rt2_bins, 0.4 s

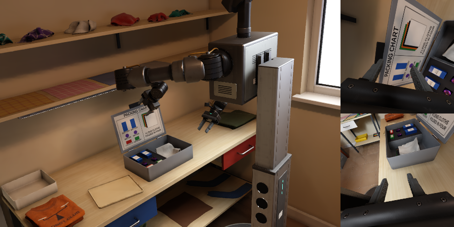R 377 -110 912, 11 81 -57, 99 -13 0, 50. L 589 170 1104, 73 -9 -67, -67 8 -74, 70. Base. Camera -684 1385 1746, 62 -70 -36, -77 -64 -7

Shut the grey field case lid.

0 128 128 128 128 128 128 139 169 122 129 128 128 128 55 128 128 128
